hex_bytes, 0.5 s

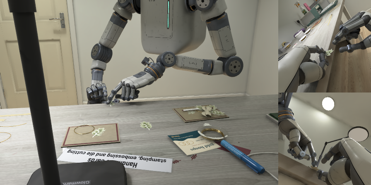R -130 295 804, 35 0 -94, 1 -100 0, 7, tips 15 30 124, 16 62 126, 6 43 75, -10 41 66, -21 39 60. L -55 309 769, -30 94 -16, 81 34 48, 0, tips 33 -78 95, 29 -109 122, 6 -41 64, -10 -38 59, -22 -37 55. Camera 296, -1 32 95, 100 2 0

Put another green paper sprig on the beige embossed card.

82C80391E800800800FD57FE8348008027B87FF800800800800800800800800800800800800800800800FFF8008008008037E77F5800800800800800800800800800
